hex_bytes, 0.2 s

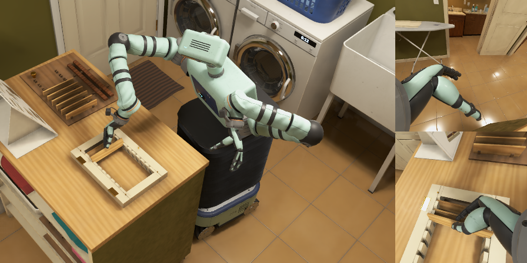R -225 1450 1206, -14 61 -78, -49 64 59, 1, tips 13 29 105, 13 48 106, 6 37 56. L 208 1250 1012, -59 69 -41, -73 -25 63, 81, tips 13 10 103, 18 -89 104, 3 -89 105. Base. Camera 1505, 7 74 67, 100 -10 0

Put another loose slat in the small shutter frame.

8977C17367E67FB7EFE4F7F57DF8007F383E800800800815800800800800800800000800800800800800800800800800800800800
